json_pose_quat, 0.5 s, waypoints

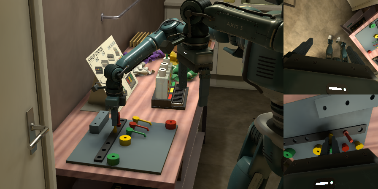R 467 -429 67, 0 0 -100, -49 -87 0, 8. L 436 202 438, 0 0 -100, 0 -100 0, 110. Base. Camera 909 1178 884, -30 -87 -39, -95 33 0
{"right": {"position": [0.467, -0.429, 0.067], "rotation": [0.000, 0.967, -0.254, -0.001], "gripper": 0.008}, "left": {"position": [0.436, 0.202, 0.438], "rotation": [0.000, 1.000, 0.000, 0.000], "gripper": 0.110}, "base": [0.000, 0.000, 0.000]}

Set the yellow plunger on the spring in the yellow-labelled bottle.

{"right": {"position": [0.459, -0.446, 0.131], "rotation": [0.000, 0.967, -0.254, 0.000], "gripper": 0.006}}
